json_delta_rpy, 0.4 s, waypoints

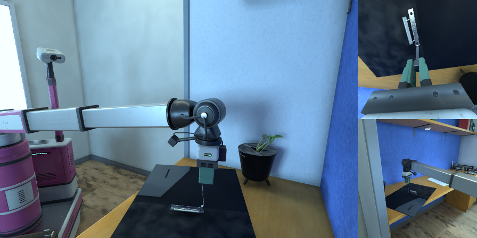R 719 898 864, -1 -3 -100, -91 41 0, 11. Camera 1153 706 1128, -95 25 -20, 26 97 -1

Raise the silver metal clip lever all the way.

{"arm": {"position": {"x": 4.7, "y": 9.5, "z": -0.8}, "rotation": {"roll": 0.5, "pitch": -0.2, "yaw": 0.0}, "grip": 0.10}}
